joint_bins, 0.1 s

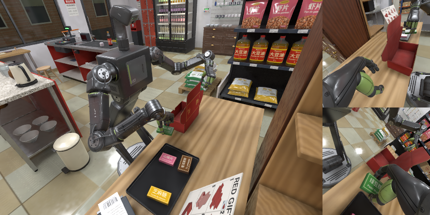R joints 30 36 -28 118 81 -96 -52, 358 -126 918, 9 1 -100, -25 97 -1, 49, tips 15 14 124, 24 78 125, 7 79 125, -10 41 56, -22 41 51. L joints 10 52 16 98 94 -99 -20, 379 367 966, -26 -33 -91, -78 62 -1, 44, tips 15 -17 124, 23 -76 126, 6 -76 125, -10 -40 66, -21 -39 60. Torso joints 435. Base. Camera 722 -636 1477, -49 67 -56, 83 56 -7

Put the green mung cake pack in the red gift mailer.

131 117 117 133 115 130 146 92 128 128 128 128 128 128 128 128 128 128 128 128 128 128 128 128 128 128 128 128 128 128 118 128 128 128 128 128 128 128 128 128 128 128 128 128 128 128 128 128 128 128
